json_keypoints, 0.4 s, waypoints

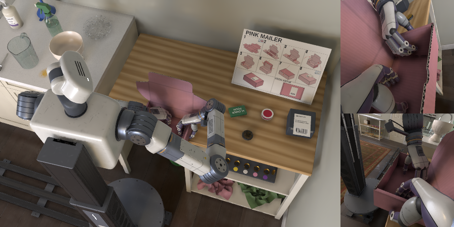R 298 -316 839, -39 8 -92, 13 99 3, 31, tips 15 26 124, 21 70 125, 4 74 125, -13 76 121, -27 72 109. L 337 -174 817, 0 0 -100, -61 79 0, 53, tips 15 -13 125, 21 -80 125, 4 -81 125, -13 -81 121, -27 -83 109. Base. Camera -503 -559 2399, 49 19 -85, 26 -96 -7
{"right": {"points": [345.8, -325.4, 949.1, 295.3, -341.1, 838.4, 301.7, -290.6, 840.0], "thumb": [15.4, 26.1, 123.7], "index": [20.9, 70.4, 124.8], "middle": [4.2, 73.7, 125.0], "ring": [-12.7, 76.4, 121.3], "little": [-27.4, 72.1, 109.2]}, "left": {"points": [336.8, -173.9, 937.4, 314.6, -145.5, 817.3, 359.3, -203.1, 817.5], "thumb": [15.1, -12.9, 124.5], "index": [21.1, -80.4, 125.3], "middle": [4.0, -81.2, 125.3], "ring": [-12.6, -80.8, 121.3], "little": [-27.3, -82.8, 109.5]}, "base": [0.0, 0.0, 0.000]}

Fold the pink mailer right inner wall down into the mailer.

{"right": {"points": [350.4, -330.6, 943.4, 297.7, -333.7, 834.7, 301.4, -305.7, 835.8], "thumb": [15.5, 34.1, 122.1], "index": [21.0, 63.7, 124.5], "middle": [4.2, 68.0, 124.6], "ring": [-12.4, 75.9, 121.9], "little": [-27.5, 70.7, 109.2]}, "left": {"points": [337.2, -172.1, 924.8, 318.9, -148.9, 805.0, 354.4, -194.0, 804.6], "thumb": [18.2, -22.1, 124.2], "index": [21.1, -80.3, 125.3], "middle": [4.2, -77.6, 126.4], "ring": [-12.6, -80.1, 121.4], "little": [-28.0, -82.7, 109.3]}}
